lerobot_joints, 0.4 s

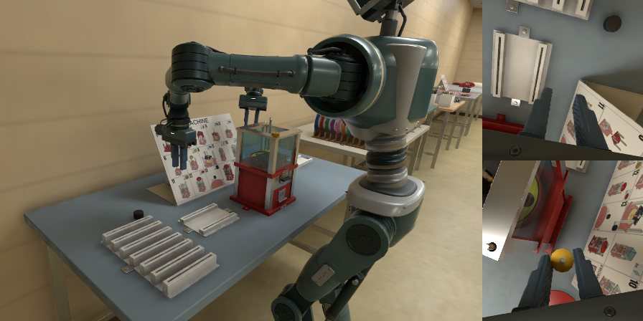R joints 89 28 -98 76 -65 75 -79, 503 -75 972, -21 35 -91, 85 53 1, 26. L joints 93 50 -113 89 93 -68 -52, 497 295 901, 0 -2 -100, 100 0 0, 26. Torso joints 436. Base. Camera -232 909 1255, 58 -74 -33, -77 -63 6
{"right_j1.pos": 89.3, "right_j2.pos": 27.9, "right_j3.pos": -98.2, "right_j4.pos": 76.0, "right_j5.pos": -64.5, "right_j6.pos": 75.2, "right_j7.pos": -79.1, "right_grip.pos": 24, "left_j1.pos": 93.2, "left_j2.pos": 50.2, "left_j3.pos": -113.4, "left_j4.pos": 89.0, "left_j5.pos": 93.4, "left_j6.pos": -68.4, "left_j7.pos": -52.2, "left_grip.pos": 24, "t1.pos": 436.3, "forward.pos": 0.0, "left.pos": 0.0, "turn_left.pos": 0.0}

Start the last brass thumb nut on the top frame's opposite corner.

{"right_j1.pos": 97.8, "right_j2.pos": 35.1, "right_j3.pos": -96.4, "right_j4.pos": 90.8, "right_j5.pos": -61.1, "right_j6.pos": 77.5, "right_j7.pos": -68.1, "right_grip.pos": 1, "left_j1.pos": 93.2, "left_j2.pos": 50.2, "left_j3.pos": -113.4, "left_j4.pos": 89.0, "left_j5.pos": 93.4, "left_j6.pos": -68.5, "left_j7.pos": -52.2, "left_grip.pos": 24, "t1.pos": 435.8, "forward.pos": 0.0, "left.pos": 0.0, "turn_left.pos": 0.0}
